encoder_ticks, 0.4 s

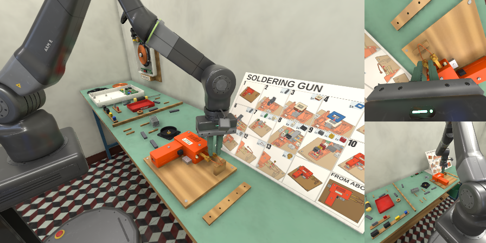R joints 34 56 72 0 53 87, 507 -381 66, -1 0 -100, -86 51 1, 14. Torso joints 487. Base. Camera 179 -667 402, 52 72 -47, 79 -61 -5
2436,2684,2863,2048,2648,3037,14,487,0,0,2048

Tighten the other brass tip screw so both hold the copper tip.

2436,2684,2864,2049,2646,2451,14,487,0,0,2048
